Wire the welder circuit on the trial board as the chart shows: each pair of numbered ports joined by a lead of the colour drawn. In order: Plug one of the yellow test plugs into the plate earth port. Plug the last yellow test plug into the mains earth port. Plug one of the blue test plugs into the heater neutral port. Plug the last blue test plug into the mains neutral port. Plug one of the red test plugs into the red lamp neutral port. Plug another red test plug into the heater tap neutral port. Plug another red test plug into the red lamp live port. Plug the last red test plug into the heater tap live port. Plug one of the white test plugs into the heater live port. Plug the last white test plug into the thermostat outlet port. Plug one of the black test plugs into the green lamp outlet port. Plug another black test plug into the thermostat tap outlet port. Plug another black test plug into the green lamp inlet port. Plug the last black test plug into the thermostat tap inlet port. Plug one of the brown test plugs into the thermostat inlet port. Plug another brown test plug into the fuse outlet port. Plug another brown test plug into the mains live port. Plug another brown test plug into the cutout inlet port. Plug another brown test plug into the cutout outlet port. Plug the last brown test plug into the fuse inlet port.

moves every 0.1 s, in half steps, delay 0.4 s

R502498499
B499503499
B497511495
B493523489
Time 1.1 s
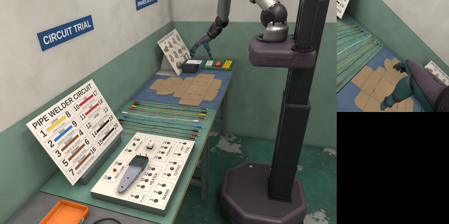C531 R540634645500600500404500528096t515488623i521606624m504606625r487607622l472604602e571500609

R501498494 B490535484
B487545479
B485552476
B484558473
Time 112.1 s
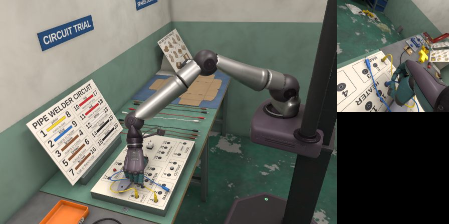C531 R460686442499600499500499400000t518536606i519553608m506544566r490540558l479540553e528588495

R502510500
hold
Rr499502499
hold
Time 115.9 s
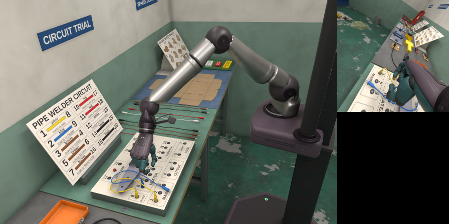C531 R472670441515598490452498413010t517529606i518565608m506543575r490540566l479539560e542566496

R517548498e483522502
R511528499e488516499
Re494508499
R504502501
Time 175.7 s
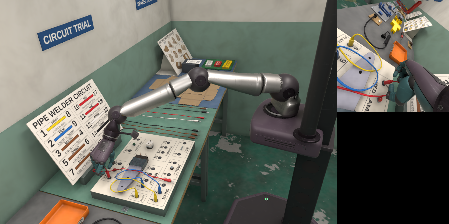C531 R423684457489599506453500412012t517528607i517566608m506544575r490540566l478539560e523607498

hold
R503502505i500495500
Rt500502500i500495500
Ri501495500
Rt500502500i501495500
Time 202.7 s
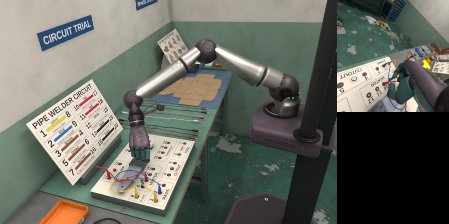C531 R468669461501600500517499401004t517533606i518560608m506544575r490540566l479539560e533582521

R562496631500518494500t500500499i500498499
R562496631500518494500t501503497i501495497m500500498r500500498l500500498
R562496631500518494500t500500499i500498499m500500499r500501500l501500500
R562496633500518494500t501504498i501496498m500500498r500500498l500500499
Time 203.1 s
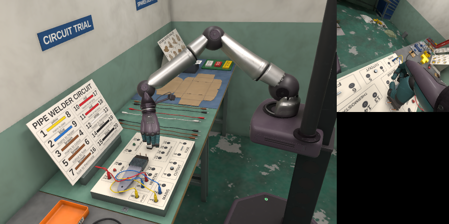C531 R478668483504600499507499400000t517536607i518557608m506544575r490540566l479539560e544574535

R562496633500518494500t500500501i500502501m500500501r500500501l500500501
R564496633500518494500t500500502
R564496633500518494500
R562496631500516494500e557488535
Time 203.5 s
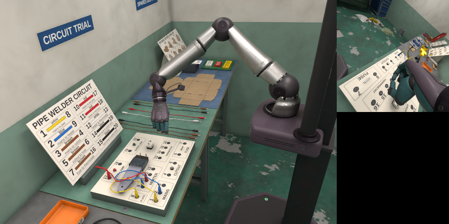C531 R488668504507600498496498400000t518538605i519554607m506543573r490540565l479539559e555569546

R562496631500516494500
R562496631501516494500
R562496633501518494500
R562496633500518494500
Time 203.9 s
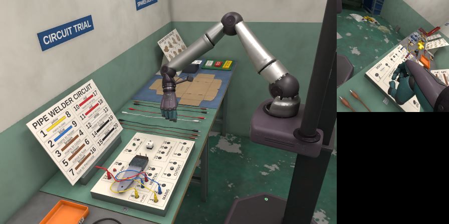C531 R498667526510599496485498401000t518537607i519555608m506543574r490540566l479539559e566567554

R562496631500518494500
R563498629500518494500
R560510624501516494500
R557528617501516496500
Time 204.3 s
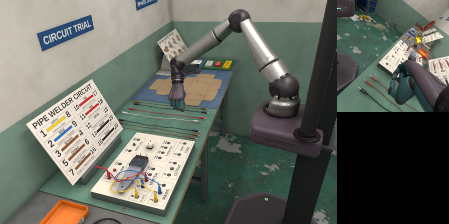C531 R509666548512599495476499403000t518537607i519556608m506544574r490540566l479539559e575566559

R548558597501512496500
R541582574
R531600549500504498500
R523606531
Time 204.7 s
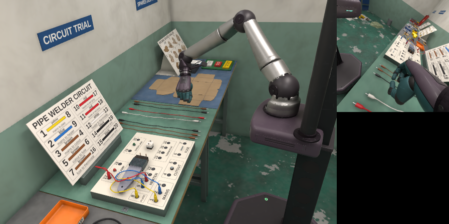C531 R518668569515599494466499406000t518537607i519556608m506544574r490540566l479539559e581569565

R517594516
R512574511
R509544506
R504522501
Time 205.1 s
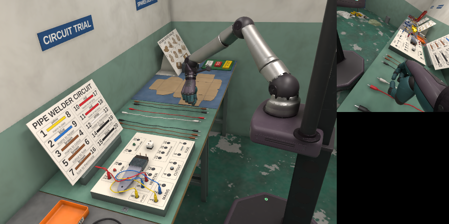C531 R524683580516598493463499407000t518537607i519556608m506543574r490540566l479539559e581580572

hold
R500500498
hold
hold
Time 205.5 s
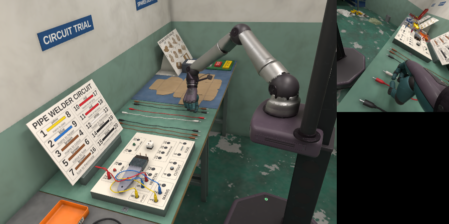C531 R526693581516598493463499407000t518537607i519556608m506543574r490540566l479539559e580586575

hold
hold
R500500498
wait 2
R500510498
R499522498500498500500
R499538498
R500548498500496500500
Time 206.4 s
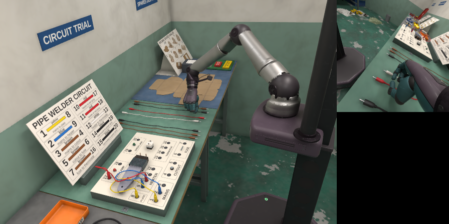C531 R525693581516598493463500407000t518537607i519556608m506543574r490540566l479539559e580586575

R507544498
R516534494
R528518488
R539508485
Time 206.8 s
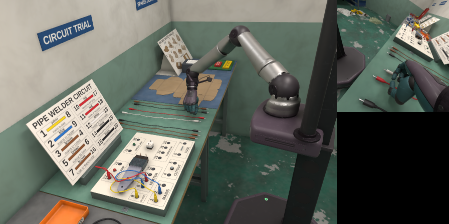C531 R525697581516598493463499407000t518537607i519556608m506543574r490540566l479539559e579590576

R537500484
R532498487
hold
hold
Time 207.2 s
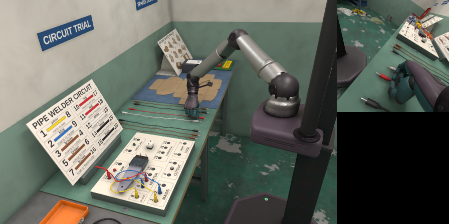C531 R528703580516598493465499406000t518537607i519556608m506543574r490540566l479539559e580591577

hold
hold
Rt500495499i499506500
R500496500t500492500i499509500
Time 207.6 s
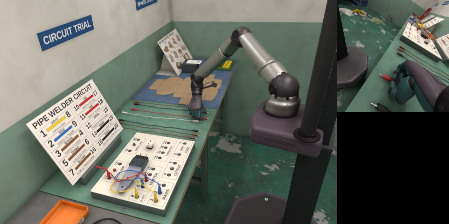C531 R532703579516599494465500407000t518537607i519556608m506543574r490540566l479539559e582589577

Ri499508500
R500496498i499504500
R505498495498500493500
R510500492495500488500
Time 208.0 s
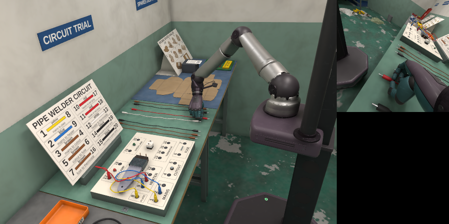C531 R533703578516598493464500407001t518535606i519559608m506543574r490540566l479539559e582589577

R515500491494498484500
R515502491494498482500
R515502489495498480500
R515502489494498482500
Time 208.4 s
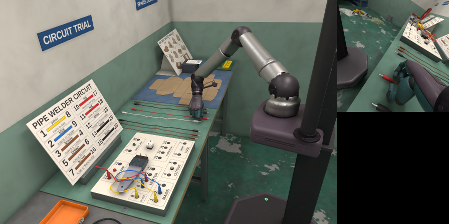C531 R533702578518598493464499407009t518530607i518565608m506543574r490540566l479539559e581589577

R512504493495498486500
R507508496
hold
hold
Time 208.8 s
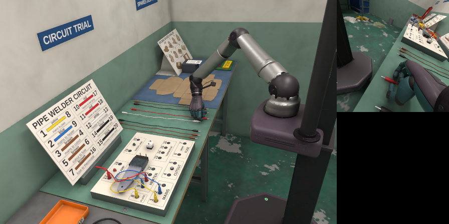C531 R536703577528595489465500406009t518530607i518565608m506543574r490540566l479539559e578591577

R500504498
hold
Rt499499500
hold
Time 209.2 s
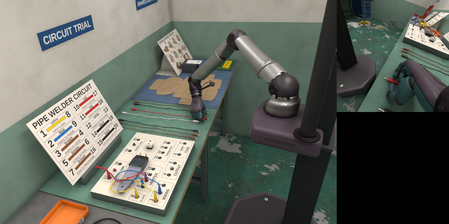C531 R537704576532594488466500406009t518530606i518565608m506543574r490540566l479539559e577592577

Rt499505501i500495501
Rt499504501
hold
R502504499t500502500i501495500
Rt500502500i501495500
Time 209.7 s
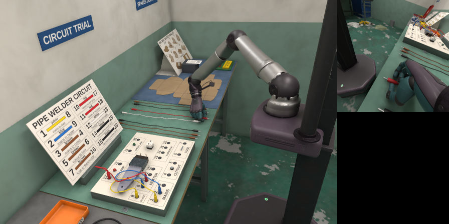C531 R537704576532594488466500406009t518530606i518564608m506543574r490540566l479539559e577593577

Rt500498500i501495500
Ri500495500
Rt500500499i500499499
Rt500505498i500498498m500500498r500500498l500500499
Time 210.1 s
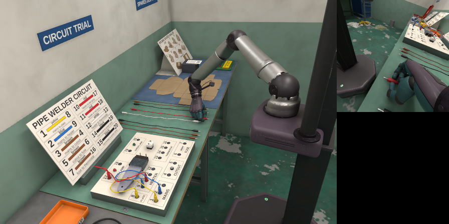C531 R537703576532594488466500406002t518534606i519558608m506543574r490540566l479539559e577592577

Rt500508497i501496497m500500497r500500497l501500497
R502498500i501494497m500500497r500500497
R502492500t500507498m500500497r500500497l501501497
R502486499i501493498m500500497r500500497
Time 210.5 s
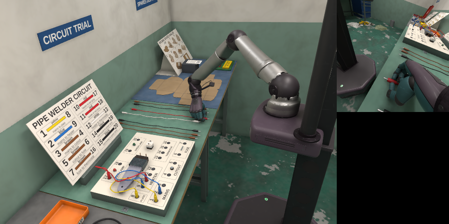C531 R537704576532594488466499406001t518533605i519555607m506543573r490540566l479539559e577593577

R502478499t501504498i501496498m500500497r500500497l500500498
R500472498t500502499i500497499m500500497r500500497l500500498
R500468498m500500497l500500498
R500472498r500501498l500501498
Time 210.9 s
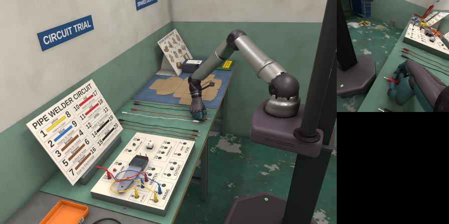C531 R537703576532594488466500406000t518535606i519555607m506544569r490540561l479540556e577592577

Rm500501498
hold
hold
hold
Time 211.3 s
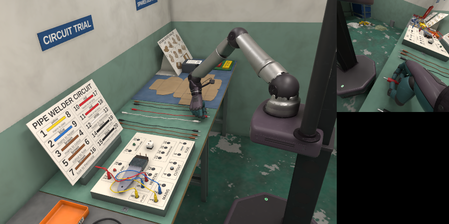C531 R537698576532594488466500406000t518535606i519555608m506544566r490540559l479540553e578589576

R504478499502498507500e508478492
R507456498504496516500e524456487
R511422499506494526500m500500501r499501501l500500501
R512400495508494535500i500498498
R514384495509492539500m500500502
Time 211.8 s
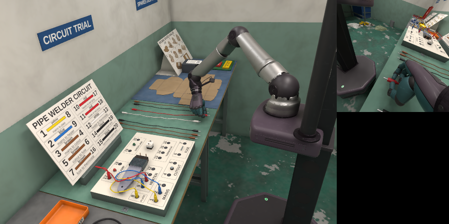C531 R537697576532594488466499406000t518535606i519555608m506545565r490541558l479541552e578587575

R516380494508492541500i501497498m500500501
R516378496510490544500t501503499i501496498r500501499
R516380496510490544500m500500498r500501498l500501499
R516380496510490544500t501504498i501495498l500501498
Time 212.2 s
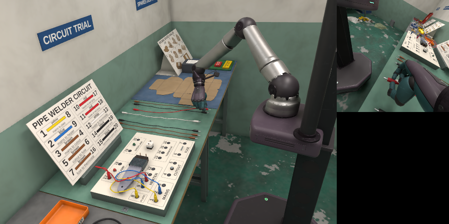C531 R538683576515599493470498405000t518535606i519556608m506545566r490542559l478541553e588574571

R516380494508490541500t501505498m500500498r500501498
R516380494508490541500
R516382494508490541500t500507497i500494497m500501499
R514382495508490543500i501494497
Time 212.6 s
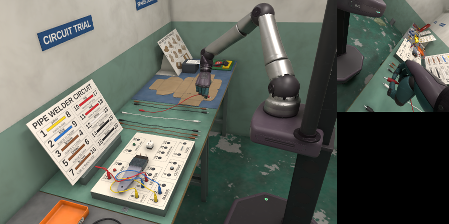C531 R539663576490600499476497403000t518535606i519555608m506545565r490543557l478542552e603559561

R514382495508490543500
R516382496510492544500
R516386496510492542500e533466426
R513402497507492537500e522474437
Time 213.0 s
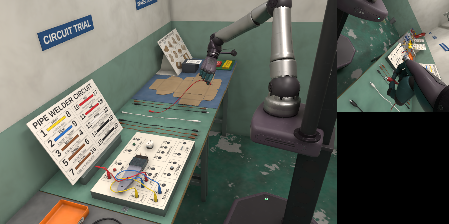C531 R540643575467594503482497402000t518535606i519555608m506545563r490543556l478542551e615550549

R504422499505492530500e512484460
R473446510503492528500
R439464520501492527500
R413476528501492529500t501504498i500495497
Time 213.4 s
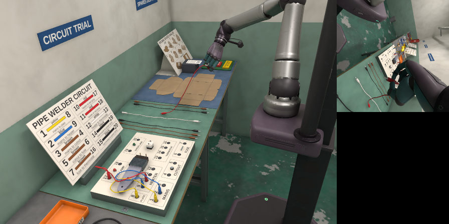C531 R542623575445583506488499401000t518535606i520555608m506545563r490543556l478542551e621544537

R401478533501492529500t501503499i500497498m500499501
R399478533503492530500m500499502r500499501l501499501
R403478532503492530500i500496498r500499502
R417482527502494525500t500504498r500499501
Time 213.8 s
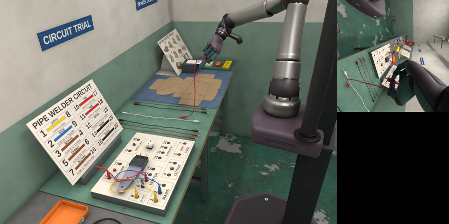C531 R534616577432574504492499400000t518535606i519555608m506545563r490543556l478542551e622546540

R435484519501496521500t501505498i501495498m500500499
R460478511t500506497i501494497r500501499l500501499
R483468504t501504498i501496498
R496460499t500503499i500497499m500500501l501500500
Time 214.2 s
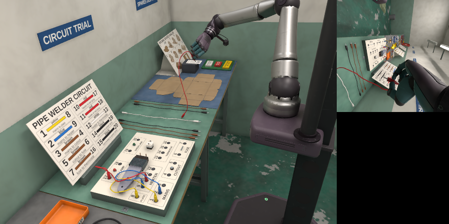C531 R517612583421562502497499400000t518535606i519555608m506544565r490542558l478541552e618553553

R500456498m500500502r500499501l501499501
R500456498r500499502l500499502
R500458498
R500470498
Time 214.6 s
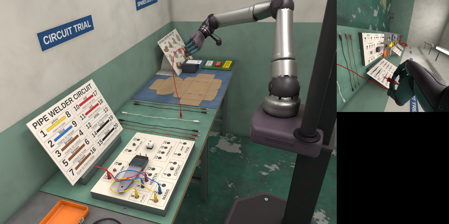C531 R512607584418558501498499400000t518535606i519555608m506544564r490543557l478542552e617555555

hold
hold
hold
hold
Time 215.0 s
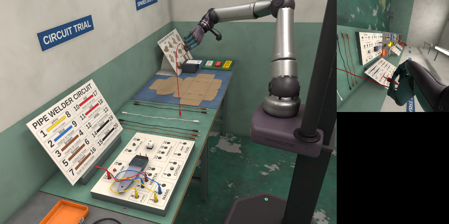C531 R512601584418558501498499400000t518535607i519555609m507544566r490542559l478541554e616553554

hold
hold
R505500497
hold
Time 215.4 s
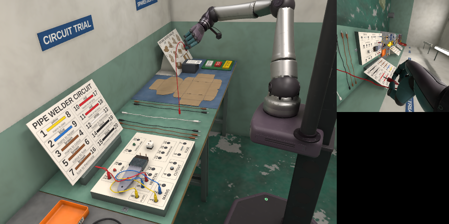C531 R512600584418558501498499400000t518535607i519555609m507544566r490542559l478541554e616553553

hold
hold
hold
Re507504506
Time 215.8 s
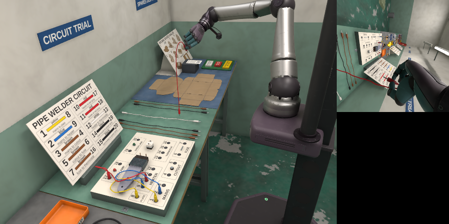C531 R512600584418558501498499400000t518535607i519555609m507544566r490542559l478541554e616553553

Re522518520
Re534534535
Re544546546
Re545554550
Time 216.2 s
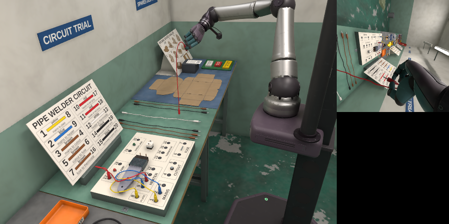C531 R512600584418558501498499400000t518535607i519555609m507544566r490542559l478541554e617553553

Re543560550
Re539564551
Re533570551
Re528566546
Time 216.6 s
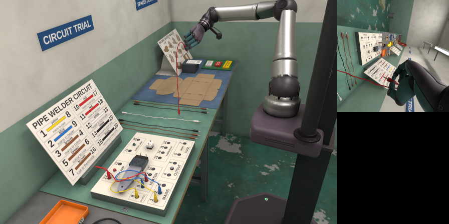C531 R512600584418558501498499400000t518535607i519555609m507544566r490542559l478541554e623560560

hold
hold
hold
R501498496
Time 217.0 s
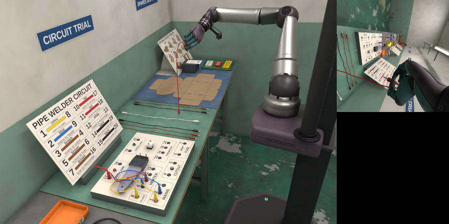C531 R512600584418558501498499400000t518535606i519555609m507544566r490542559l478541554e629570568

hold
hold
R504472491500496500500
R508446485500494500500
R512424476502490500500
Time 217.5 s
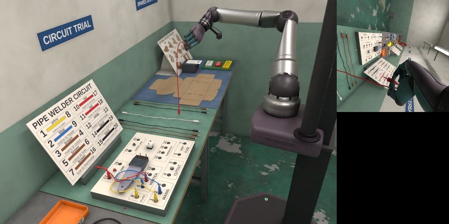C531 R512600584418558501498499400000t518535606i519555609m507544566r490542559l478541554e630573570

R516418469502486500500
R520418460500482500500
R523422450500478502500
R528442439500476500500
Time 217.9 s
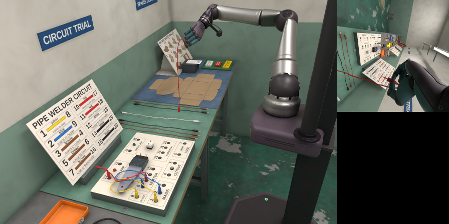C531 R513594583418557499501499400000t518535607i519555609m507544566r490542559l478541554e629571569

R528464429500474500500i501496497m500500501
R529484418500470500500
R527494410500470500500t500503499
R524496397500468500500
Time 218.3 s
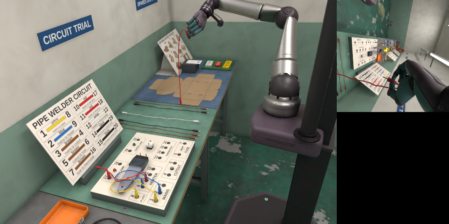C531 R516581575419557490512500401000t518535606i519555609m507544566r490542559l478541554e628568566

R522498386500470500500
R516498378500470500500
R511498375500474500500
R503498373500478500500
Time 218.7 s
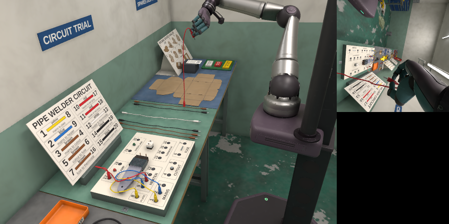C531 R521579560421557477528500404000t518535607i519555608m507544566r490542559l478541554e630567565

R496498369498482500500
R488498365498486500500e486478482
R482500366500490500500e481472479
R479500371500494502500t501504498m500500499e477470476
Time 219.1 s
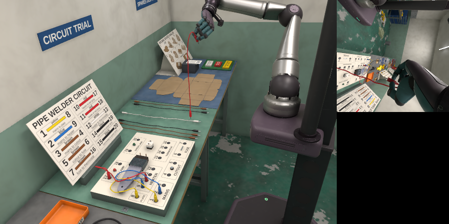C531 R523579540426557465543500410000t518535607i519555608m507544567r490542559l478541554e630565563

R477500379500496502500t501505498i501495498r500500499l501501499e475472477
R478500391t501506497i501495497m500500498r500501498l501501498e472474479
R477498402i501494496m500501498l500501498e472476481
R480498415t500507497m500501498r500501498e473478483
